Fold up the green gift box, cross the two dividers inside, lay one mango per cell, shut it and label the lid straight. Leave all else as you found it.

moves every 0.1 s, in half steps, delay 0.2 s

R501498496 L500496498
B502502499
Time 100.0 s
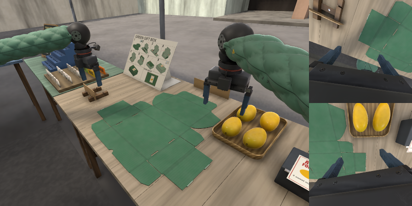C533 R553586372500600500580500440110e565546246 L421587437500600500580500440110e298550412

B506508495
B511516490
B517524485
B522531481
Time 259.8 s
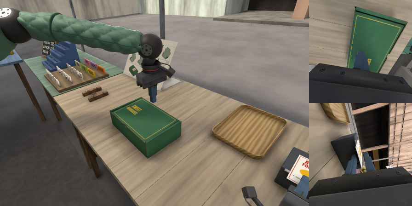C533 R592610319575500566500400500023e503567172 L494594401500600500423500436000e369519419

hold
hold
hold
R496496499500500500494
hold
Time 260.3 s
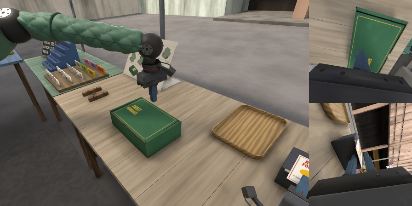C533 R592610319575500566500400500023e504567172 L494594402500600500423500436000e369519419

R498494500500500500494
R498494502500500498494
hold
R498498500500500500496
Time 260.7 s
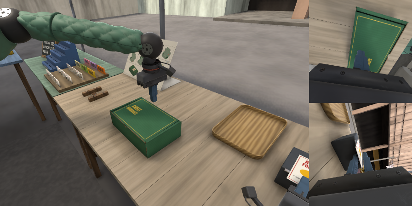C533 R592610319575500566500400500011e504567172 L494594402500600500423500436000e369519419

R498496500
R496496499500500500497
hold
hold
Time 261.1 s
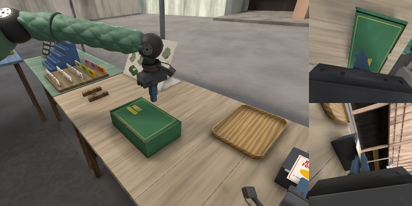C533 R592610319575500566500400500001e504567172 L494594402500600500423500436000e369519419

R496490499
R494472499
R488454498
R469444504
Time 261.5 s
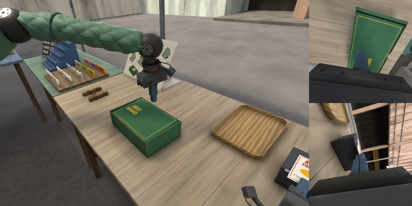C533 R592608319575500566500400500000e503567172 L495594402500600500423500436000e369519419

R448444514e499476504
R423464529e505476517
R404484540500502500500e510484529
R397498544e515492538
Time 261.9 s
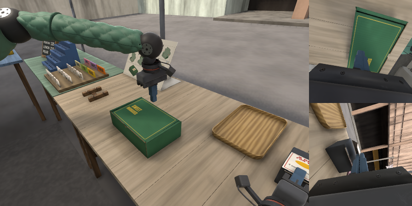C533 R582599322575500566500400500000e502562170 L494594402500600500423500436000e369519419

R395496546e516492542
R395496546e517492546
R395496544e517492546
R395496544e519490559
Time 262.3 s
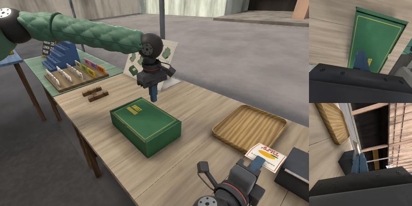C533 R561599331576500565500400500000e504560175 L494594402500600500423500436000e369519419

R395498544500502498500
R395496546
R395498546e521494578
R397498544e519486577
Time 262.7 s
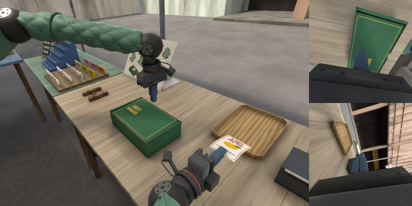C533 R539599340577500564500400500000e507558186 L494594402500600500423500436000e369519419

R392498547500500500500e518486590
R396498548e518494593
R400496551500502500500e516496603
R406498558e514498613
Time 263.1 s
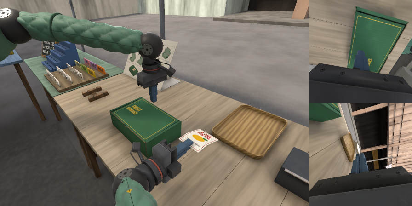C533 R518599350577500564500400500000e511555202 L494594402500600500423500436000e369519419

R414500572e509498626
R420498582e504500631
R422500582e498504630
R423498584e495506625
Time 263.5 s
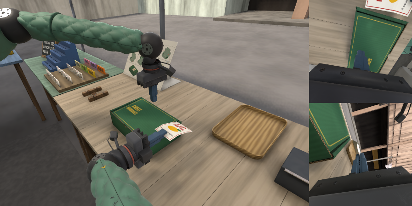C533 R500600364577500564500400500000e513553226 L494594402500600500423500436000e369519419

R424498582e487508624
R424498582e481510623
R429500577e479514612
R453498552e485514574
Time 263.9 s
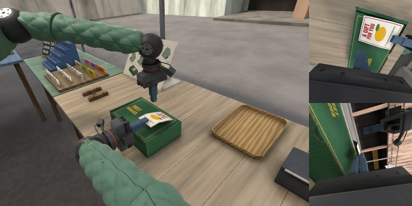C533 R486600380577500564500400500000e511553246 L494594402500600500423500436000e369519419

Re495506525
hold
hold
R498496500
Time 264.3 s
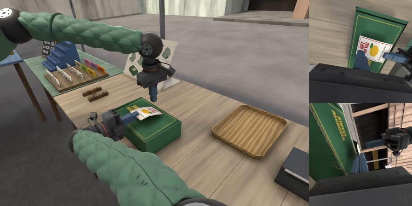C533 R479600388577500564500400500000e508553261 L494594402500600500423500436000e369519419

hold
hold
hold
hold
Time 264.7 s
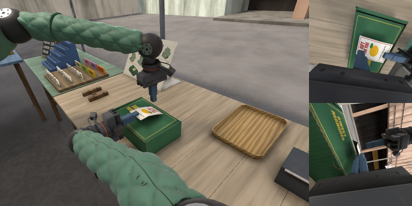C533 R479600389577500564500400500000e508553261 L494594402500600500423500436000e369519419

hold
R498498498
hold
R498498498
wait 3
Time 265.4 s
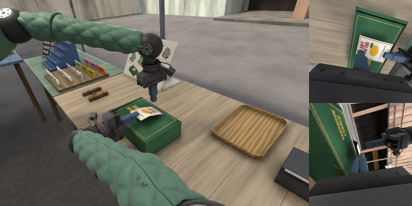C533 R479600388577500564500400500000e508554261 L494594402500600500423500436000e369519419

R494498501 L495524497
R491500502500498502500 L491546494e517532508
R491508502494498507500 L493540496e518528504
R496512501489500512500 L496514499
R496512499487500516500 L496516497
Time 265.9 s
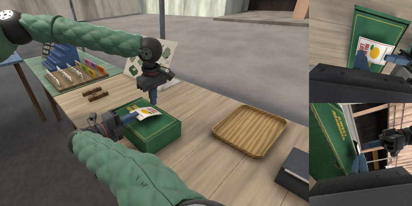C533 R478601388577500564500400500000e508554261 L494599401500600500423500436000e370521420

R498510500487500516500 L496528497
R498508500 L498534500
R498504500497500504500 L498526502
L498520500e518522500
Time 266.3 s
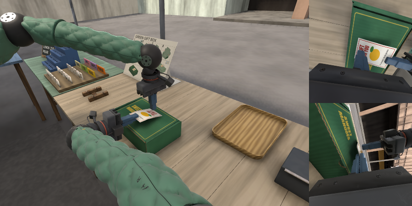C533 R478603389576513564510401509000e508554260 L493605401500600500423500436000e370523421

L498516498e519518498
L498508498
R496496499500500500518
hold
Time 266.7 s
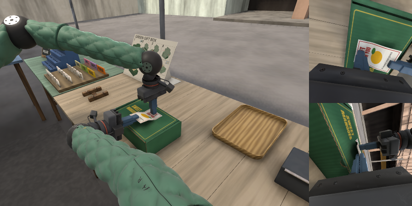C533 R478604389576515563512401510000e509554260 L493609401500600500423500436000e371524421

hold
hold
hold
hold
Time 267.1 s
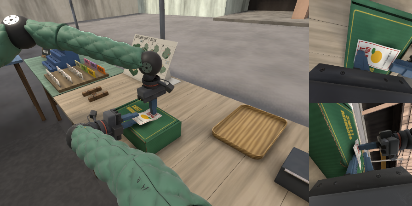C533 R478604389576516563512401510018e508554260 L493609401500600500423501436000e371525421

hold
hold
R495496497
R493496494
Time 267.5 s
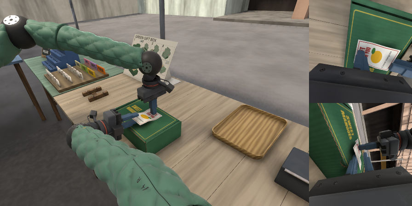C533 R478604389576516563512401510018e508554260 L493609401500600500423501436000e371525421

R491496492
R491496492
R489496492
R489496492
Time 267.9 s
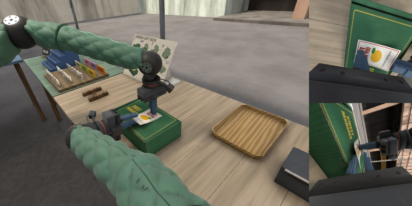C533 R477604388576516563512401510018e509554260 L493609401500600500423500436000e371525421

R489496492
R491496494
R491496494e500500502
R491496494
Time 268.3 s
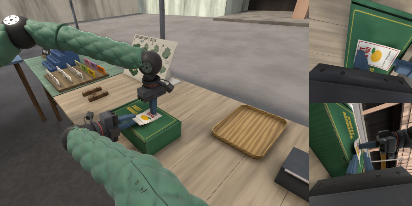C533 R475604386576516563512401510018e509554260 L493609401500600500423500436000e371525421

R493496494
hold
hold
hold
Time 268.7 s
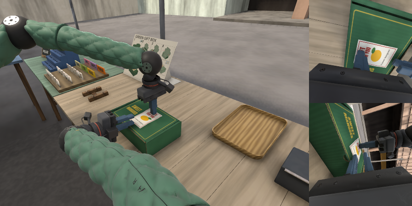C533 R474604385576515563512401510018e508554260 L493609401500600500423500436000e371525421

R479496483500500498500
R461496470503500496500
R453496462503500496500e498504510
R459500463503500496500e498504510
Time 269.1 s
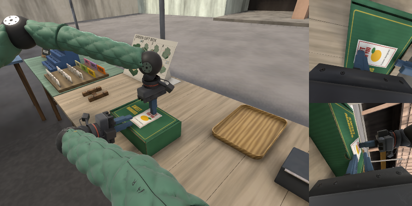C533 R470603382576514564511401509018e508554260 L493609401500600500423500436000e371525421

R481526465503500495500e504522501
R512558472506502493500e509544494
R523560488
R520542504 L496506497
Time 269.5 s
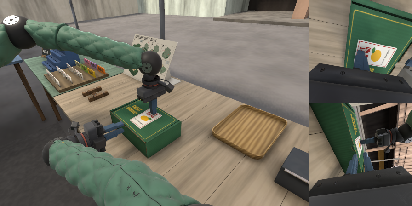C533 R466609375576510564507400507018e509557260 L493609401500600500423501436000e371525421

R512522511 L491504494
R510508510 L482504486
R505500507 L468504475
L460504467e493504507
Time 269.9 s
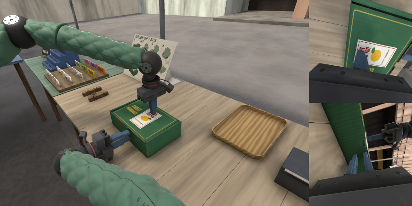C533 R470616377577509564507400506018e510562260 L493609400501600501423501436000e370524422

L456504464e491498504
L456504464e491500506
L456504466e491502506
L456504466e491502506
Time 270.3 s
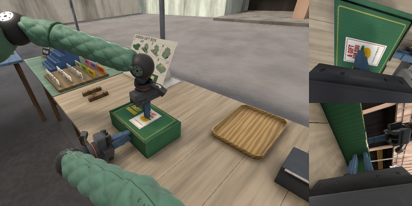C533 R470616377577509564507400506018e510562260 L485610394501600501423501436000e365521423

L456504464e493504507
L460504467e494504507
L474504478
hold
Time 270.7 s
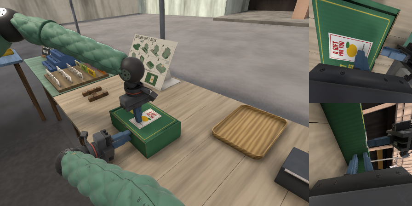C533 R470616377577509564507400506018e510562260 L477610387501600501423502436000e360518424

hold
hold
R486484487500500498508e500496498 L495484497498500502524
R475470472500500498516e502484492 L490464500498500502536
R475460462500498502500e503480476 L470448508
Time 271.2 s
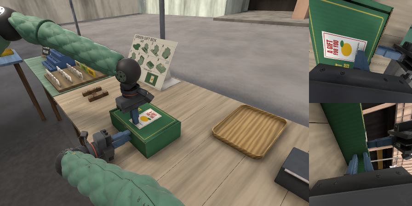C533 R470616376577509563507400506018e509561260 L476610386501600501423501436000e360517424

R487458463497500505513e505480466 L448446514500500500528
R501458464492500511500 L427448520
R513458466487500514509 L418450524500500500509e428484524
R523458466487500516500 L411454525e422488523
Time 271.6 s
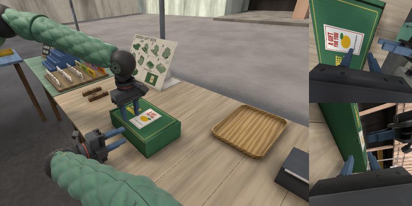C533 R466610370576510564508401506043e510557256 L470602388500600500423500436044e353514426

R528458465487500516509 L411452525500500502508e420490520
R530458465486500518500 L409452524e418496520
R530458465486500518509 L413452525500500500509e419498518
R530458465487500516500 L413454525e419500516
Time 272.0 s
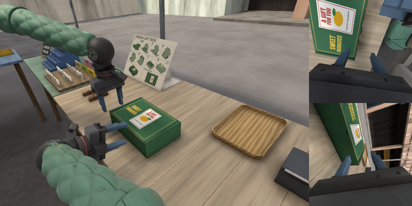C533 R472600362574526562520403517061e511549237 L450591394500600500423500436061e329509431

R527458467487500516500 L416456523e421502515
R514474480 L446472513
hold
R502500498
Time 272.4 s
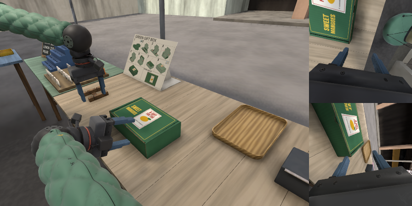C533 R477592355570540559531408526070e511543223 L433582399501600500423501436070e311508434

hold
R498498498500500500500 L498496498
hold
hold
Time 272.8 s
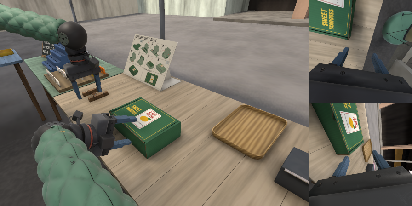C533 R478592355570541559531409526070e511543223 L432582399500600500423500436070e312508434

hold
hold
hold
L500498498
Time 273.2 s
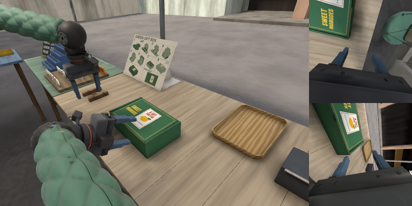C533 R478592355570541559531409526070e511543223 L432582399500600500423500436070e311508434

hold
R500498500
hold
hold
hold
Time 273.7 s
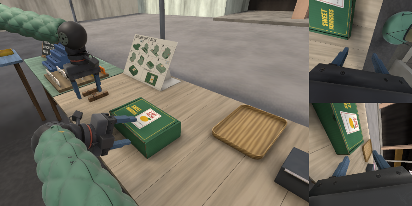C533 R478592355570541559531409526070e511543223 L432582399500600500423500436070e312508434

hold
hold
hold
hold
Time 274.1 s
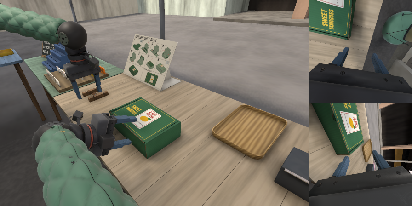C533 R478592355570541559531409526070e511543223 L432582399500600500423500436070e312508434

hold
hold
hold
hold
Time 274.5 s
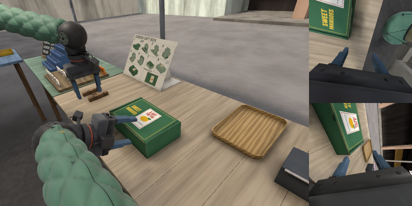C533 R478592355570541559531409526070e511543223 L432582399500600500423500436070e312508434

done
